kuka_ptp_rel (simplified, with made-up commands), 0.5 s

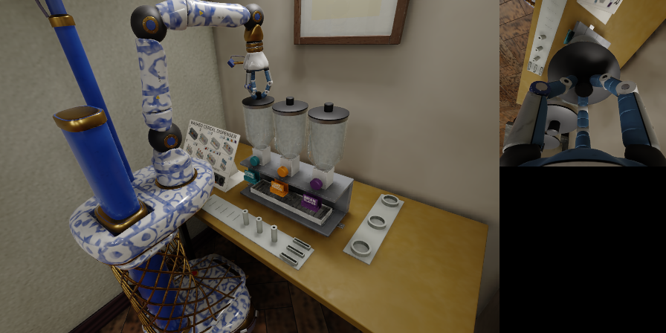R joints 14 1 -13 97 0 83 -23, 385 -166 459, 0 0 -100, 100 -7 0, 23, tips 0 -18 147, 18 11 146, -17 10 147. Torso joints 579. Base. Camera -364 -742 716, 65 56 -52, 61 -78 -8

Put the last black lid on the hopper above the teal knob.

PTP_REL {A1 0.03, A2 -0.02, A3 -0.02, A4 -0.36, A5 0.00, A6 0.37, A7 -0.05}
GRIP(36.9)
SET_thumb({thumb_x 0.0, thumb_y -8.8, thumb_z 0.4})
SET_index({index_x 7.5, index_y 4.6, index_z 0.4})
SET_middle({middle_x -7.0, middle_y 4.0, middle_z 0.5})
